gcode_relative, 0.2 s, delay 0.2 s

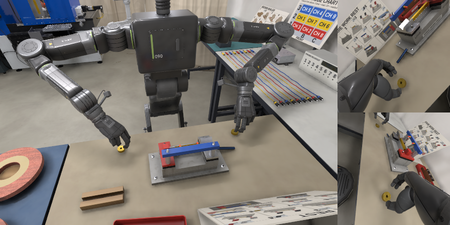R 340 -258 55, 0 0 -100, 57 82 0, 44, tips 15 17 125, 23 76 125, 6 77 125, -10 40 66, -22 39 59. L 341 266 56, -1 0 -100, -97 26 1, 44, tips 15 -17 125, 24 -76 126, 6 -76 126, -10 -40 66, -21 -39 59. Base. Camera 895 -127 638, -77 11 -63, 17 98 -3

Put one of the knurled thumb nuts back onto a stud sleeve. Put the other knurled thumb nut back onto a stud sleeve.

T1 G91 G1 X0.6 Y0.0 Z0.0 A0.0 B0.0 C0.0 S43.8
